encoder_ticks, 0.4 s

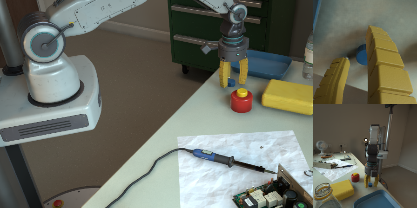R joints -11 69 61 50 11, 602 107 14, 0 0 -100, 0 -100 0, 48. Torso joints 460. Camera 203 -929 701, 11 82 -57, 98 -19 -9
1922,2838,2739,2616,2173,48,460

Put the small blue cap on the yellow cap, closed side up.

1922,2843,2739,2612,2174,39,460
